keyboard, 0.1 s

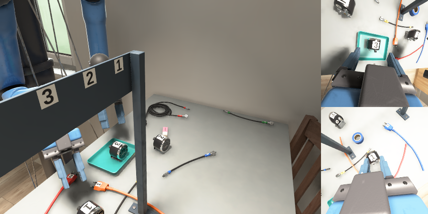R -210 421 378, 38 76 -53, -81 -1 -59, 32. L -164 426 654, 24 87 -44, -47 -30 -83, 81. Base. Camera 558, 1 48 88, 100 -2 0

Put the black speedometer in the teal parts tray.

L> a2 r7 w5 k3 l1
